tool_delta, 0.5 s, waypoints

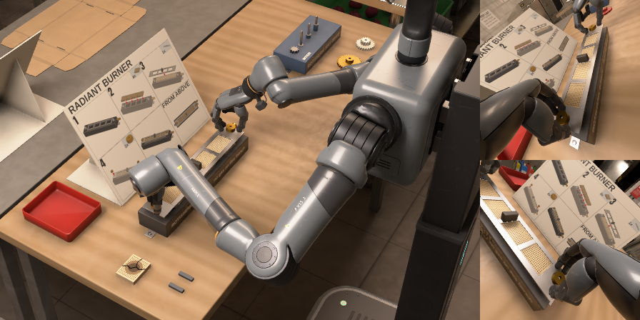R -25 1372 1590, 0 100 1, -97 0 23, 32, tips 16 22 123, 26 71 124, 6 69 125, -13 41 61. L -207 1371 1302, 1 100 0, 23 0 -97, 28, tips 17 -23 123, 25 -66 124, 6 -68 125, -14 -42 56. Camera 2277, 0 69 73, 100 0 0

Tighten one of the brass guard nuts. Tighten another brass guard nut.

R500499499499500393499t501502500i500499500m500500500r500499504 L499498501502500394501t500498500i500496500m500498500r500502507
